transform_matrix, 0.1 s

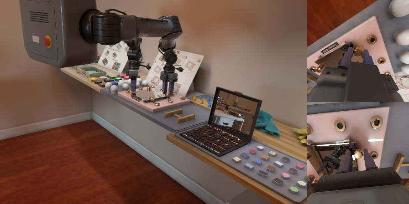R 602 -122 66, 0 0 -100, -7 -100 0, 35. L 515 74 65, 0 0 -100, 77 64 0, 35. Base. Camera -633 -1028 543, 73 60 -33, 65 -76 5
right matrix: 0.997 -0.074 -0.003 0.602 -0.074 -0.997 0.001 -0.122 -0.003 0.000 -1.000 0.066; gripper: 0.035
left matrix: -0.635 0.772 0.002 0.515 0.772 0.635 0.001 0.074 -0.001 0.002 -1.000 0.065; gripper: 0.035
base: 0.000 0.000 0.000

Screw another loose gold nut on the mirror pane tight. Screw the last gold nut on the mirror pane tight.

right matrix: 0.997 -0.074 -0.002 0.602 -0.074 -0.997 0.000 -0.122 -0.002 0.000 -1.000 0.060
left matrix: -0.635 0.772 0.004 0.516 0.772 0.635 0.001 0.074 -0.002 0.004 -1.000 0.060
